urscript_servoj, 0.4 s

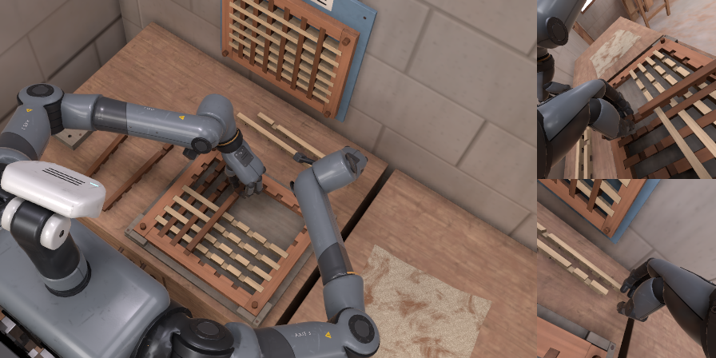R joints 47 47 -57 93 34 -62 58, 676 -161 960, 0 0 -100, 100 2 0, 17, tips 17 30 123, 25 64 124, 6 63 124, -13 41 67. L joints 50 45 -58 108 79 -64 -24, 502 9 961, -1 9 -100, -3 100 9, 7, tips 16 -35 123, 25 -59 125, 6 -60 124, -14 -43 56. Torso joints 738. Base. Camera -75 -387 2264, 43 24 -87, 59 -81 7
servoj([0.8193, 0.8204, -0.9910, 1.6186, 0.5966, -1.0848, 1.0044]) # right
rq_move(209) # right
set_thumb([0.017, 0.030, 0.123]) # right
set_index([0.025, 0.064, 0.124]) # right
set_middle([0.006, 0.063, 0.124]) # right
set_ring([-0.013, 0.041, 0.067]) # right
servoj([0.8814, 0.7887, -1.0162, 1.8914, 1.3802, -1.1108, -0.4206]) # left
rq_move(235) # left
set_thumb([0.016, -0.035, 0.123]) # left
set_index([0.025, -0.059, 0.125]) # left
set_middle([0.006, -0.060, 0.124]) # left
set_ring([-0.014, -0.043, 0.056]) # left
set_torso([0.738])
set_base([0.000, 0.000, 0.0000])

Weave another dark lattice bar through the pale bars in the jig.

servoj([0.8174, 0.8206, -0.9917, 1.6201, 0.5937, -1.0841, 1.0064]) # right
rq_move(211) # right
set_thumb([0.016, 0.030, 0.123]) # right
set_index([0.025, 0.063, 0.124]) # right
servoj([0.8933, 0.7036, -1.0675, 1.8235, 1.3136, -1.0849, -0.3975]) # left
rq_move(255) # left
set_thumb([0.022, -0.070, 0.104]) # left
set_index([0.023, -0.038, 0.116]) # left
set_middle([0.006, -0.043, 0.115]) # left
set_ring([-0.013, -0.042, 0.057]) # left
set_base([0.000, 0.000, -0.0004])
